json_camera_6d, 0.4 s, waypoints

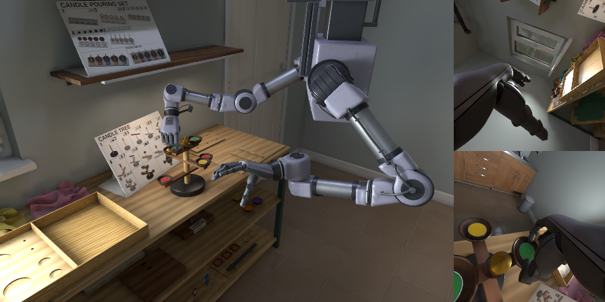R -224 -13 1426, -1 91 41, 4 41 -91, 24, tips 15 19 108, 23 72 110, 5 45 65, -12 42 57, -28 39 52. L 7 118 989, -67 73 -12, 73 68 5, 96, tips 15 12 123, 26 -105 124, 5 -106 125, -16 -106 122, -40 -102 103. Base. Camera 851, 1 -90 -44
{"right": {"position": [-0.224, -0.013, 1.426], "rotation": [0.999, -0.006, 0.042, 0.041, 0.414, -0.909], "gripper": 0.024, "thumb": [0.015, 0.019, 0.108], "index": [0.023, 0.072, 0.110], "middle": [0.005, 0.045, 0.065], "ring": [-0.012, 0.042, 0.057], "little": [-0.028, 0.039, 0.052]}, "left": {"position": [0.007, 0.118, 0.989], "rotation": [-0.124, 0.055, 0.991, 0.732, 0.679, 0.054], "gripper": 0.096, "thumb": [0.015, 0.012, 0.123], "index": [0.026, -0.105, 0.124], "middle": [0.005, -0.106, 0.125], "ring": [-0.016, -0.106, 0.122], "little": [-0.040, -0.102, 0.103]}, "base": [0.000, 0.000, 0.000]}

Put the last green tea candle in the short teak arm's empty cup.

{"right": {"position": [-0.223, -0.028, 1.418], "rotation": [0.999, -0.006, 0.042, 0.041, 0.413, -0.910], "gripper": 0.025, "thumb": [0.015, 0.019, 0.108], "index": [0.023, 0.072, 0.110], "middle": [0.005, 0.044, 0.065], "ring": [-0.012, 0.042, 0.058], "little": [-0.027, 0.039, 0.052]}, "left": {"position": [0.007, 0.118, 0.989], "rotation": [-0.124, 0.055, 0.991, 0.733, 0.679, 0.054], "gripper": 0.096, "thumb": [0.015, 0.012, 0.123], "index": [0.026, -0.105, 0.124], "middle": [0.005, -0.106, 0.125], "ring": [-0.016, -0.106, 0.122], "little": [-0.040, -0.102, 0.103]}, "base": [0.000, 0.000, 0.000]}
